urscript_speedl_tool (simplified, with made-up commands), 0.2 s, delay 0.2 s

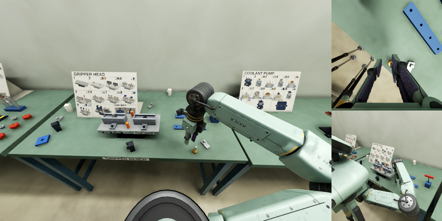R 111 444 307, 0 100 0, 72 0 69, 25. Base. Head 1 41. Camera 539, 0 65 76, 100 0 0

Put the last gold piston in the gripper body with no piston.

speedl(in_tool([-0.039, 0.021, 0.015, 0.00, 0.00, 0.00]), a=5)
rq_move(202)
set_base([0.000, 0.000, 0.00])
set_head([0.00, 0.00])
